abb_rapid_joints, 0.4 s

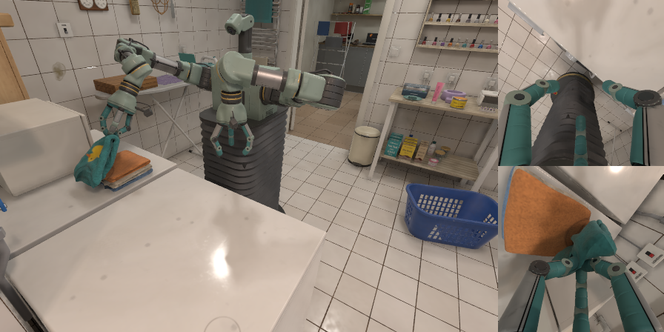R joints 116 28 -106 98 -129 85 -128, 634 -123 1013, 61 -2 -79, 79 -3 61, 1, tips 0 -11 143, 4 4 142, -6 4 142. L joints 111 48 -91 107 -116 125 -3, 453 246 1000, 0 0 -100, 94 -34 0, 74, tips 0 45 146, 39 -22 147, -39 -23 146. Torso joints 258. Base. Camera 1040 688 1368, -72 -46 -51, -55 83 2
T_ROB_R: MoveAbsJ [115.8,27.8,-106.1,98.4,-129.3,85.0,-128.2], vmax, fine, tool0;
T_ROB_R: g_MoveTo 0.6;
T_ROB_R: Set_thumb [0.0,-11.4,143.5];
T_ROB_R: Set_index [4.5,4.4,141.9];
T_ROB_R: Set_middle [-5.9,4.2,142.1];
T_ROB_L: MoveAbsJ [111.4,47.9,-90.7,107.2,-115.8,124.7,-2.9], vmax, fine, tool0;
T_ROB_L: g_MoveTo 73.7;
T_ROB_L: Set_thumb [0.0,44.8,146.3];
T_ROB_L: Set_index [38.8,-22.4,146.5];
T_ROB_L: Set_middle [-38.7,-22.9,146.3];
Set_torso [258.0];
Set_base [0.0,0.0,0.0];

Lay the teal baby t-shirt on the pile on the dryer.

T_ROB_R: MoveAbsJ [115.5,29.6,-107.4,107.6,-134.1,86.3,-120.6], vmax, fine, tool0;
T_ROB_R: g_MoveTo 16.2;
T_ROB_R: Set_thumb [0.0,9.4,130.5];
T_ROB_R: Set_index [-16.9,-10.0,122.9];
T_ROB_R: Set_middle [17.5,-9.8,122.8];
T_ROB_L: g_MoveTo 74.0;
T_ROB_L: Set_thumb [0.0,45.4,146.8];
T_ROB_L: Set_index [38.5,-22.0,146.6];
T_ROB_L: Set_middle [-38.5,-22.7,146.3];
